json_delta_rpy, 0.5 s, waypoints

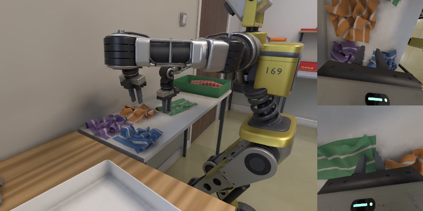R 409 -7 14, -1 -4 -100, 10 99 -4, 24. L 432 200 124, 1 -24 -97, -100 -3 0, 31. Base. Camera -150 805 413, 57 -75 -35, -79 -61 1

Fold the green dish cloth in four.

{"right": {"position": {"x": -0.7, "y": -6.5, "z": -5.1}, "rotation": {"roll": -0.4, "pitch": 0.0, "yaw": -0.2}, "grip": 0.12}, "left": {"position": {"x": 0.4, "y": 0.0, "z": -0.1}}}
